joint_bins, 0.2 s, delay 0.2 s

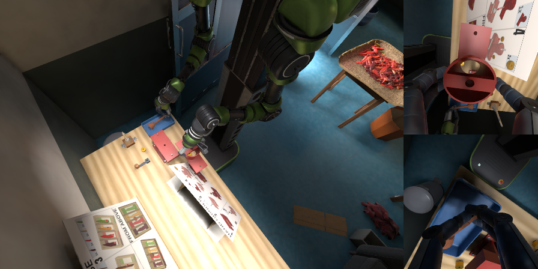R joints -23 -24 101 -36 -67 -94, 315 -175 867, -1 9 -100, -63 77 8, 0, tips 0 -6 144, 12 -1 144, -12 8 147. L joints -12 -22 139 -10 -78 -166, 364 180 1103, 0 0 -100, 100 6 0, 73, tips 0 45 145, 12 -45 147, -12 -45 147. Torso joints 824. Base. Camera 568 428 1963, -30 -30 -91, -81 59 8

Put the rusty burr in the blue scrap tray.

129 131 120 126 132 131 1 128 128 128 128 128 128 128 128 128 128 128 128 128 128 128 118 128 128 128 128 128 128 128 128 128 128 128 128 128
